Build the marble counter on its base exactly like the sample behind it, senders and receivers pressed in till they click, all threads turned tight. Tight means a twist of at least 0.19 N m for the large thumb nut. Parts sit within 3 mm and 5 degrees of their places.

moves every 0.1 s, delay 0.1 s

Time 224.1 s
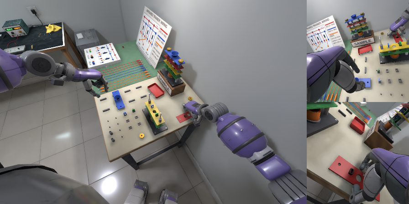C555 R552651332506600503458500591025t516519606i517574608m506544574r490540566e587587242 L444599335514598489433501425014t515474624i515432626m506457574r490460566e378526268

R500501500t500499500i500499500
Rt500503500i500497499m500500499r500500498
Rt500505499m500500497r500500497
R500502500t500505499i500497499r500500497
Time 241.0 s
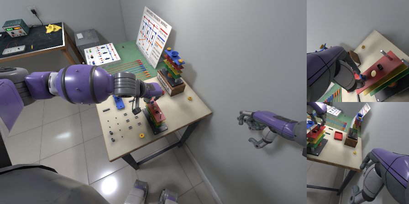C555 R580599286483598498485500599030t516516607i516578608m506544574r490540566e621526199 L500611332492597524410503456011t516471624i515435625m507456564r490458558e408555302

L474460507495501499500m500500505r500501505
L461471511494501498500r500501504
L453492512493501498500m499500502
L457518512492501497500m499501503
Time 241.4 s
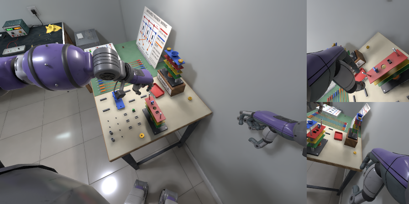C555 R580599286483598498485500599030t516516607i516578608m506544574r490540566e621526199 L485598336494598516410502457014t515474624i515433625m507457570r490460565e396542295

L466539510492501497500m500500502
L478552507493501498500m500500502e498507496
L485556505493501498500m500499502e504511502
L490557503494500498500
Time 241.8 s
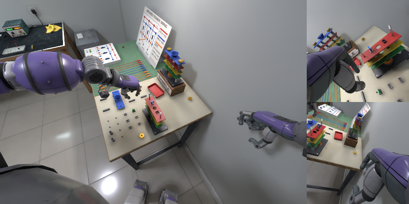C555 R580599286483598498485500599030t516516607i516578608m506544574r490540566e621526199 L475617339498600505409500458014t515474624i515433625m506457573r490460566e393543292

L491556502495500498500
L493551501496500499500
L496542501
L498532500
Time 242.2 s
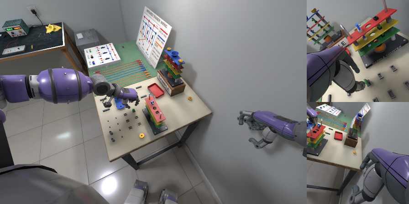C555 R580599286483598498485500599030t516516607i516578608m506544574r490540566e621526199 L472638340500600499409499458014t515474624i515433625m506457574r490460566e398552294

L499522500
L500511500
hold
hold
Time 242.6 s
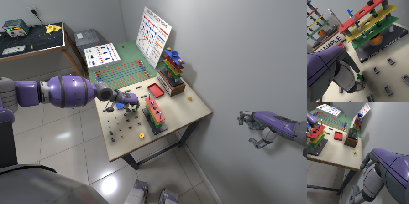C555 R580599286483598498485500599030t516516607i516578608m506544574r490540566e621526199 L472644340499600500409499458014t515474624i515433625m506457574r490460566e400555295

hold
L500500500500501500500t500496500i500505500
L501499500500502499500
L501499501500501499500t500496500i501506500
L500500501t500496500i501506500
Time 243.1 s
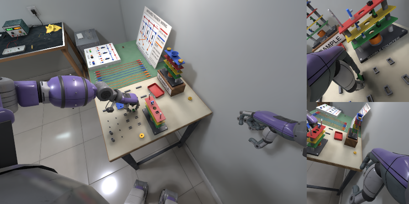C555 R580599286483598498485500599030t516516607i516578608m506544574r490540566e621526199 L472643340500600500408500460009t515471624i515437626m506457574r490460566e400555295

Li501505500
Lt500496500i500506500
Lt499500500i500502500
Lt500494498i501507497m500500499r500500499
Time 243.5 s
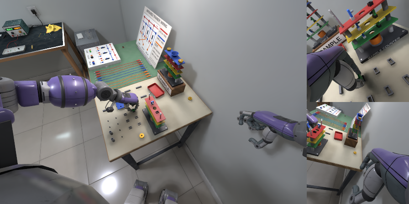C555 R580599286483598498485500599030t516516607i516578608m506544574r490540566e621526199 L472643340500600500409500460004t515468624i516441626m506456574r490460566e400555295

Lt501487496i502513495m500500497r500500497
Lt502483494i503516493
L500498500m500500497r500500497
L500489499t502484495i503516494m500500497r500500497
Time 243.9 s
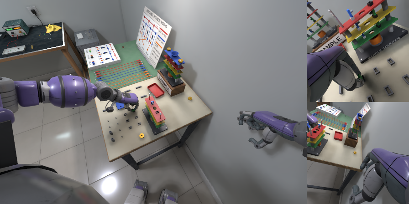C555 R580599286483598498485500599030t516516607i516578608m506544574r490540566e621526199 L472643340500600500409500460002t515467624i516443625m506456572r490460563e400555295

L502478497m500500497
L508469488m500500497r500500497
L514464480
L518461474m500500497r500499497
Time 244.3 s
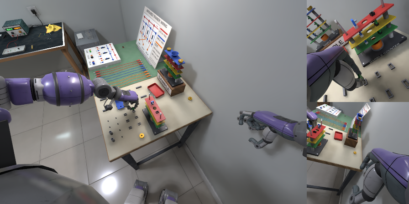C555 R580599286483598498485500599030t516516607i516578608m506544574r490540566e621526199 L474634336500600500409500460002t515466624i517443625m506456568r490460560e396550293

L519463471
L521463469m500500497
L522464470m500500497r500499499e498492501
L525465472e503495506
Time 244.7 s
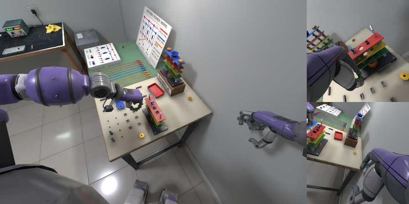C555 R580599286483598498485500599030t516516607i516578608m506544574r490540566e621526199 L482618325500600500409500459002t515466624i517443625m506456565r490459557e393546291

L529468476500499500500e509500512
L536477488t503484495m500499499r499499499e521509520
L541488500
L538498509
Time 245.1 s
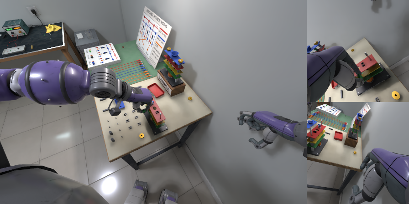C555 R580599286483598498485500599030t516516607i516578608m506544574r490540566e622526199 L495606317500600500409500459002t515466624i517443625m506455563r490458556e401549298

L529507510
L517511508
L506512503
L501509500
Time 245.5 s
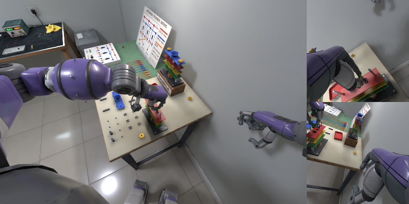C555 R580599286483598498485500599030t516516607i516578608m506544574r490540566e621526199 L505609320500600500409500459002t515466624i517443625m506455562r489457556e409554303

hold
hold
hold
L500501501500497500500
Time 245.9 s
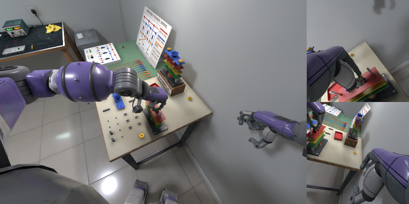C555 R580599286483598498485500599030t516516607i516578608m506544574r490540566e621526199 L506611320500600500409500459002t515466624i517443625m506455562r489457556e409554303

L500501502500495500500
L500503501500496500500
L500504500
L499505501
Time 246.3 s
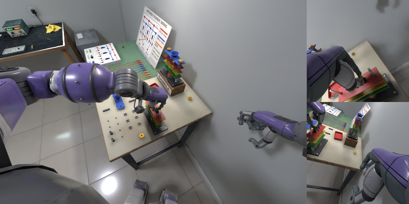C555 R580599286483598498485500599030t516516607i516578608m506544574r490540566e621526199 L506611320500600500411500454002t515466624i517443625m506455562r489457556e409555302

L498504501501501499500
L497505502501501498500
L497505502
L498505502
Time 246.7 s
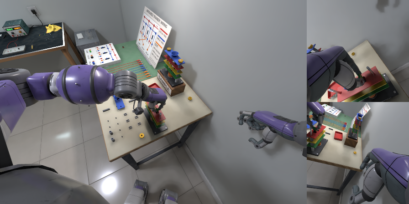C555 R580599286483598498485500599030t516516607i516578608m506544574r490540566e621526199 L505613321502600501411502455002t516466624i517443625m506455562r489457556e408556302

L499504501500500500500
hold
hold
hold
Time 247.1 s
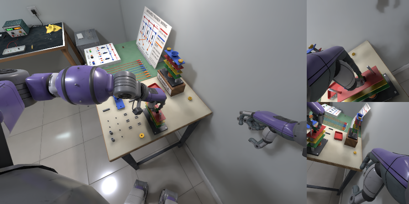C555 R580599286483598498485500599030t516516607i516578608m506544574r490540566e621526199 L505613321503600501411503455002t516466624i517443625m506455562r489457556e408556301

L499504500501501499500t503476490i504524489m500500501
L498504499501502498500t504469486i505530484
L498505499501502498500i506530484
L498505500501501498500t504469485i507531483
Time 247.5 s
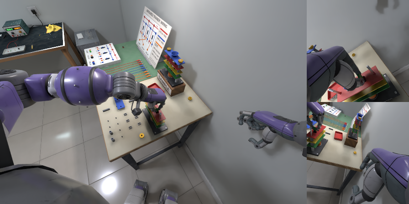C555 R580599286483598498485500599030t516516607i516578608m506544574r490540566e621526199 L505613321504600502410505456002t516466624i516443625m506455563r489457556e407556301

Lr500499500
hold
L499504500500500500500
hold
